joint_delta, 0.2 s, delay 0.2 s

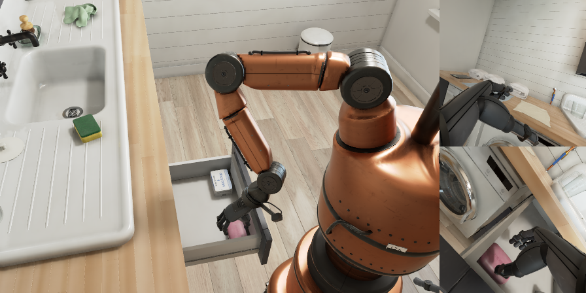R joints 68 70 19 129 11 -67 -39, 283 -340 826, -7 6 -100, 72 -69 -9, 50, tips 13 10 106, 18 72 106, 4 74 105, -11 79 102. L joints 21 48 -7 136 112 81 -129, 406 87 1128, 18 -95 -25, -95 -10 -29, 81, tips 13 10 103, 18 -89 104, 3 -89 105, -11 -90 102. Torso joints 290. Camera 822 -82 1769, -60 -36 -71, -54 84 2

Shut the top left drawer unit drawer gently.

R526471476609340312519515t500490499i500507499m500503500r500500500 L502510500496499503495500 T505
